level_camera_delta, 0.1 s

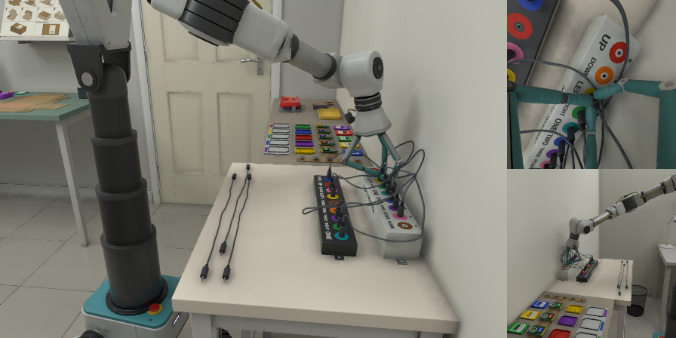R 321 376 820, 26 96 -2, 96 -26 -10, 5, tips 0 -4 163, 11 4 169, -10 5 168. Base. Camera 426, 0 38 93, 100 0 0

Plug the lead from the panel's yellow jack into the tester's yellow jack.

R498502500500500500510t500484503i505505497m494504498 B500500500
